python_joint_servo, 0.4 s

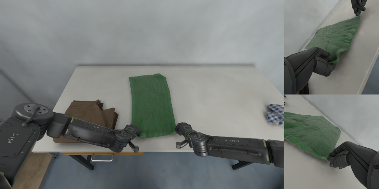R joints 48 55 -102 108 -14 -46 106, 444 -198 825, 17 12 -98, 98 6 17, 0, tips 19 45 101, 18 53 108, 4 33 99, -11 38 102, -23 40 92. L joints 65 28 -122 102 3 -52 99, 427 43 813, 5 -2 -100, -92 40 -5, 0, tips 15 -40 100, 21 -49 104, 4 -47 103, -11 -47 102, -23 -49 92. Torso joints 833. Base. Head 0 49. Camera 132 -1 1501, 66 0 -75, 0 -100 0
right.servo_j([0.836, 0.964, -1.780, 1.881, -0.237, -0.809, 1.857])
right.gripper.move(0.000)
right.move_thumb(0.019, 0.045, 0.101)
right.move_index(0.018, 0.053, 0.108)
right.move_middle(0.004, 0.033, 0.099)
right.move_ring(-0.011, 0.038, 0.102)
right.move_little(-0.023, 0.040, 0.092)
left.servo_j([1.134, 0.486, -2.125, 1.788, 0.057, -0.913, 1.734])
left.gripper.move(0.000)
left.move_thumb(0.015, -0.040, 0.100)
left.move_index(0.021, -0.049, 0.104)
left.move_middle(0.004, -0.047, 0.103)
left.move_ring(-0.011, -0.047, 0.102)
left.move_little(-0.023, -0.049, 0.092)
torso.move(0.833)
base.move(0.000, 0.000, 0.000)
head.move(0.000, 0.850)

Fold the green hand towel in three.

right.move_thumb(0.019, 0.073, 0.079)
right.move_index(0.015, 0.020, 0.092)
left.servo_j([1.135, 0.482, -2.122, 1.777, 0.064, -0.906, 1.730])
left.move_thumb(0.018, -0.067, 0.082)
left.move_index(0.017, -0.028, 0.094)
left.move_middle(0.004, -0.038, 0.100)
left.move_ring(-0.011, -0.044, 0.102)
left.move_little(-0.023, -0.046, 0.092)
